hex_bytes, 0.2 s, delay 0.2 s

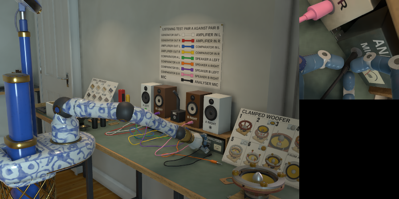R 318 613 1676, 67 49 56, 74 -44 -51, 14, tips 0 -17 132, 9 5 129, -16 8 133. Base. Camera 642, 0 20 98, 100 0 0

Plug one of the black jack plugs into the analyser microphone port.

800800800800800800F158008308017E77F680282F7E6800800800800
